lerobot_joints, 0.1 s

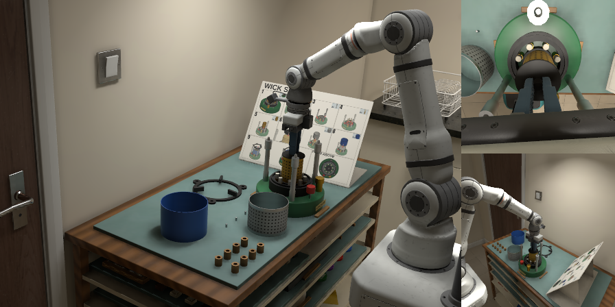R joints 18 15 110 0 55 -23, 505 -141 188, 0 0 -100, 10 -100 0, 13. Torso joints 508. Base. Camera -226 1359 815, 50 -79 -36, -83 -55 5
{"j1.pos": 17.5, "j2.pos": 15.3, "j3.pos": 109.9, "j4.pos": -0.1, "j5.pos": 54.6, "j6.pos": -23.0, "grip.pos": 11, "t1.pos": 507.8, "forward.pos": 0.0, "left.pos": 0.0, "turn_left.pos": 0.0}

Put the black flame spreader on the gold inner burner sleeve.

{"j1.pos": 17.5, "j2.pos": 15.3, "j3.pos": 109.9, "j4.pos": -0.1, "j5.pos": 54.6, "j6.pos": -23.5, "grip.pos": 21, "t1.pos": 507.8, "forward.pos": 0.0, "left.pos": 0.0, "turn_left.pos": 0.0}
